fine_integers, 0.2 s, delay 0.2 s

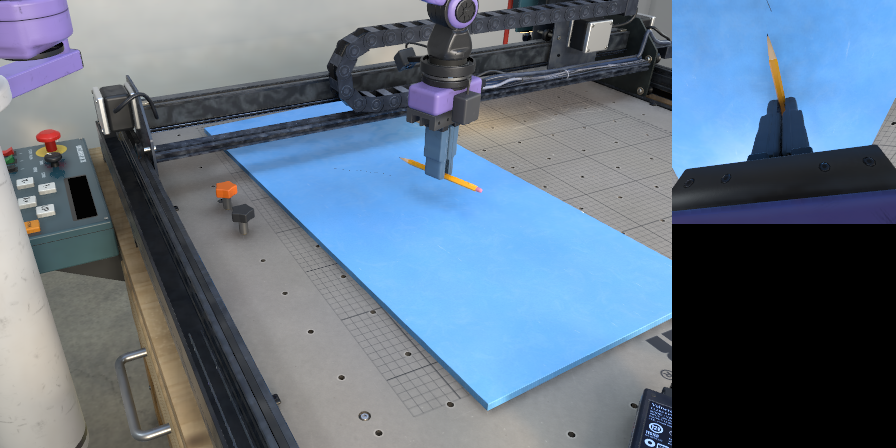R 467 364 57, 0 0 -100, 46 89 0, 6. Camera 598 -427 437, -29 81 -51, 94 33 -1
46711,36376,5715,7482,30505,-23,637

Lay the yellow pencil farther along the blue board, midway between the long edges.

53247,29229,4312,7480,30491,16,0
